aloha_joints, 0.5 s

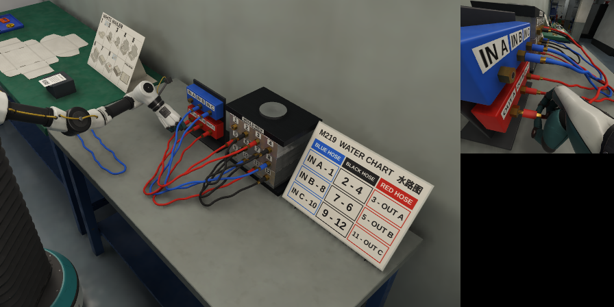R joints 36 43 41 -12 -78 129, 394 -774 912, 31 -41 -86, -79 -61 0, 0, tips 14 36 106, 19 56 108, 6 45 63, -10 43 55, -22 42 51. Torso joints 363. Base. Camera -1094 -1069 2010, 77 5 -64, 7 -100 1
[0.636, 0.759, 0.724, -0.216, -1.360, 2.251, 0.00, 0.014, 0.036, 0.106, 0.019, 0.056, 0.108, 0.006, 0.045, 0.063, -0.010, 0.043, 0.055, -0.022, 0.042, 0.051, 0.363, 0.000, 0.000, 0.000]

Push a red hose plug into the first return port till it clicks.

[0.643, 0.763, 0.745, -0.216, -1.380, 2.244, 0.00, 0.020, 0.055, 0.095, 0.023, 0.037, 0.096, 0.006, 0.045, 0.063, -0.010, 0.044, 0.055, -0.022, 0.042, 0.051, 0.363, 0.000, 0.000, 0.000]
